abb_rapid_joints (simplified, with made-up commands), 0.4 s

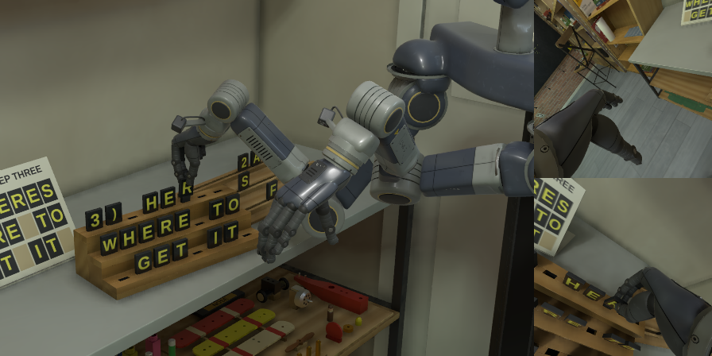R joints 18 41 7 95 -36 -103 30, 475 -479 154, 1 -7 -100, 28 -96 7, 3, tips 15 37 124, 24 54 126, 6 55 125, -10 43 56, -22 42 51. L joints -56 76 53 104 -60 -98 -32, 505 114 261, 0 0 -100, -100 0 0, 96, tips 15 12 123, 21 -106 124, 4 -106 125, -13 -107 122, -28 -104 102. Torso joints 562. Base. Camera 1078 1220 843, -40 -85 -36, -91 42 2
T_ROB_R: MoveAbsJ [18.2,41.5,7.2,95.0,-35.6,-103.2,30.1], v10, fine, tool0;
T_ROB_R: g_MoveTo 2.9;
T_ROB_R: Set_thumb [14.9,36.7,124.2];
T_ROB_R: Set_index [24.1,54.1,125.6];
T_ROB_R: Set_middle [5.8,55.2,125.2];
T_ROB_R: Set_ring [-9.9,43.0,55.6];
T_ROB_R: Set_little [-21.8,41.9,51.1];
T_ROB_L: MoveAbsJ [-56.2,76.4,53.1,104.4,-60.2,-98.4,-31.6], v10, fine, tool0;
T_ROB_L: g_MoveTo 96.0;
T_ROB_L: Set_thumb [15.1,12.0,123.1];
T_ROB_L: Set_index [21.1,-105.7,124.2];
T_ROB_L: Set_middle [4.0,-106.2,125.3];
T_ROB_L: Set_ring [-12.5,-106.9,121.5];
T_ROB_L: Set_little [-28.1,-104.4,102.2];
Set_torso [562.0];
Set_base [0.0,0.0,0.0];

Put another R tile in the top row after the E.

T_ROB_R: MoveAbsJ [18.0,40.0,7.4,95.0,-35.4,-101.9,31.0], v30, fine, tool0;
T_ROB_R: g_MoveTo 0.0;
T_ROB_R: Set_thumb [17.0,52.8,117.8];
T_ROB_R: Set_index [21.6,45.0,122.0];
T_ROB_R: Set_middle [5.4,47.4,121.6];
T_ROB_R: Set_ring [-10.0,43.2,55.2];
T_ROB_R: Set_little [-21.2,41.1,51.8];
Set_base [-0.1,0.0,0.0];
